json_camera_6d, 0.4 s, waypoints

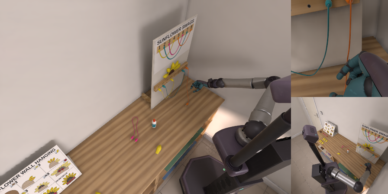R 415 -65 1506, -65 64 41, -36 -73 58, 16, tips 15 25 124, 15 69 125, 6 43 74, -10 40 66, -21 39 60. Base. Camera 2096, -1 -62 -79
{"arm": {"position": [0.415, -0.065, 1.506], "rotation": [-0.667, -0.229, -0.709, -0.360, -0.733, 0.577], "gripper": 0.016, "thumb": [0.015, 0.025, 0.124], "index": [0.015, 0.069, 0.125], "middle": [0.006, 0.043, 0.074], "ring": [-0.010, 0.040, 0.066], "little": [-0.021, 0.039, 0.060]}, "base": [0.000, 0.000, 0.000]}

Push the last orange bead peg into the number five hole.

{"arm": {"position": [0.413, 0.019, 1.551], "rotation": [-0.482, -0.054, -0.874, -0.720, -0.545, 0.430], "gripper": 0.016, "thumb": [0.016, 0.025, 0.124], "index": [0.015, 0.068, 0.125], "middle": [0.006, 0.043, 0.073], "ring": [-0.010, 0.040, 0.066], "little": [-0.021, 0.039, 0.059]}, "base": [0.000, 0.000, 0.001]}
